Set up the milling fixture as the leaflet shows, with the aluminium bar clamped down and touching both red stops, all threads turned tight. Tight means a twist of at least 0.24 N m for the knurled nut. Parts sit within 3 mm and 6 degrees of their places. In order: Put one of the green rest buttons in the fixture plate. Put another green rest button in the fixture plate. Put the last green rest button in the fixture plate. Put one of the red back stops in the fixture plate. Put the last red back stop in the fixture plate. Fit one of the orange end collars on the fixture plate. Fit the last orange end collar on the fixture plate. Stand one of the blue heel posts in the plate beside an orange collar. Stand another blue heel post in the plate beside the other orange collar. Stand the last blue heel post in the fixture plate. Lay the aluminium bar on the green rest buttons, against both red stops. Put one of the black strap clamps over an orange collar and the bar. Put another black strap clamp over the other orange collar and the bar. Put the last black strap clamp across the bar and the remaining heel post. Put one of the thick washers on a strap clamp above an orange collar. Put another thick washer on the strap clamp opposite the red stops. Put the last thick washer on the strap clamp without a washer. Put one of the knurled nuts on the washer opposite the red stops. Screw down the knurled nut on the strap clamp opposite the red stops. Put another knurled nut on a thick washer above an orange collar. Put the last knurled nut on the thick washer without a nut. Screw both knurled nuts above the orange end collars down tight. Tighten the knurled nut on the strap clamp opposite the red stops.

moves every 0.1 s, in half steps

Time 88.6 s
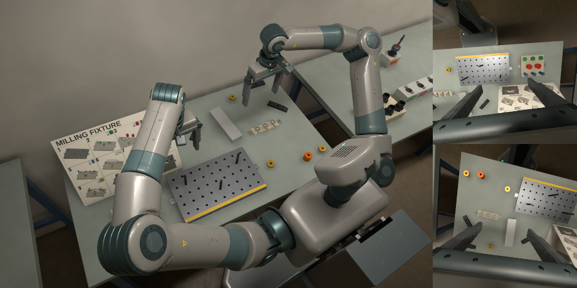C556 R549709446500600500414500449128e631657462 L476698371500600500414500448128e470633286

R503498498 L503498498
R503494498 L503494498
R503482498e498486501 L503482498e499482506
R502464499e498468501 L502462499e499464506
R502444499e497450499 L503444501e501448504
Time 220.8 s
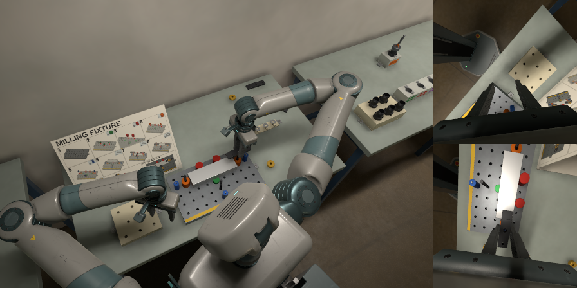C556 R532754412500600500455500589028e615677428 L463746340500600500403500523060e384689312

R502500496
hold
hold
hold
R499500498
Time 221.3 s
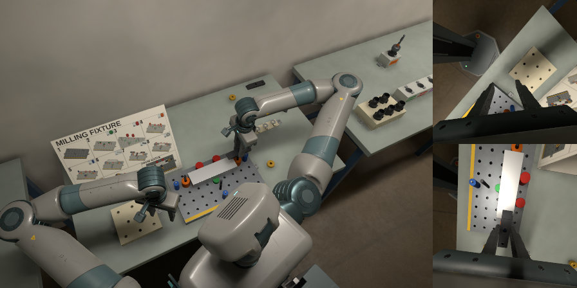C556 R532754411500600500455500589028e615677428 L463746340500600500403500524060e384689313

R499506498
R501510497
R501516497
R501528497
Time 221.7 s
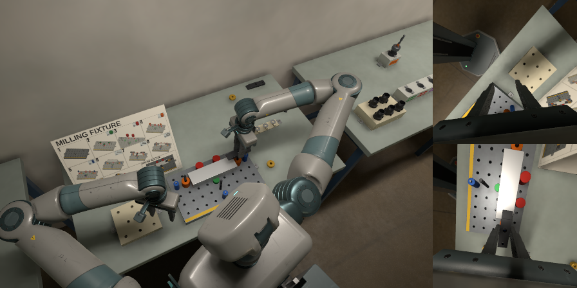C556 R532756412500600500455500589028e615678428 L463746340500600500403500523060e384689312

R499540496
R501544497
R499540496
R501526497
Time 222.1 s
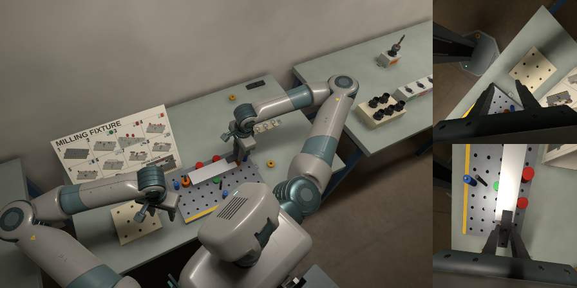C556 R532763411500600500455500589028e614681429 L463746340500600500403500523060e384689312

R501514497
Re494494502
hold
hold
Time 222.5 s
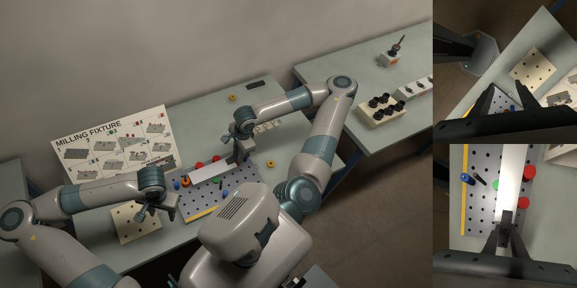C556 R532765412500600500455500589028e613681429 L463746340500600500403500523060e384689313

hold
hold
R501500497500502500510
hold
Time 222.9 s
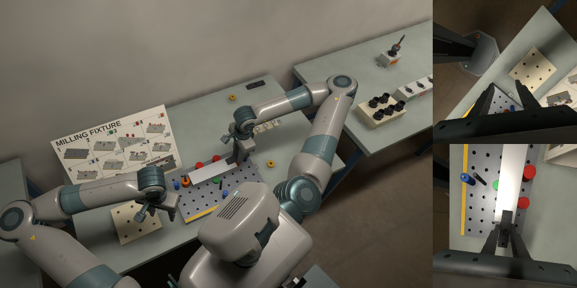C556 R532765411500600500455500590038e613681429 L463746340500600500403500524060e384689312

hold
R501498497500500500500
R501494497
R499482496
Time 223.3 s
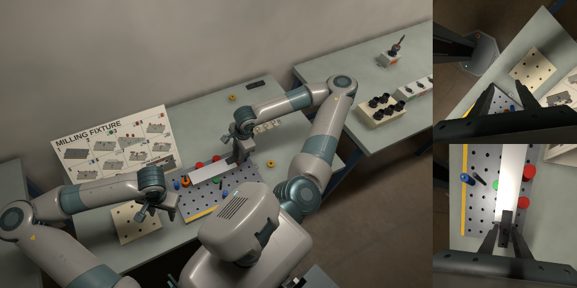C556 R532765411500600500456500590038e613681429 L463746340500600500403500523060e384689312

R499466498
R502442503
R509426513
R529428543500506500500
